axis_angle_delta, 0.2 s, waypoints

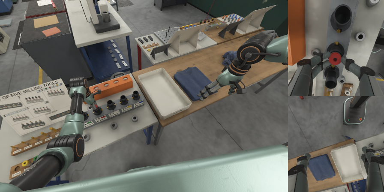R 394 -395 421, 0 0 -100, 0 100 0, 126, tips 0 -75 146, 12 74 147, -12 74 147. L 576 253 169, 1 0 -100, -93 -38 -1, 24, tips 0 20 145, 12 -21 146, -12 -21 146. Base. Camera 125 -13 875, 56 -9 -82, -16 -99 0

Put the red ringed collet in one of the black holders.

right position: 0.0 0.0 0.0; rotation: -0.70 -0.72 -0.02 0.1; index: 0.0 0.0 0.0; middle: 0.0 0.0 0.0
left position: -0.1 0.0 -0.1; rotation: -0.18 0.98 -0.02 0.4; gripper: 3.4; thumb: 0.0 0.5 0.0; index: 0.0 -0.6 0.0; middle: 0.0 -0.6 0.0
base: 0.0 0.0 0.0
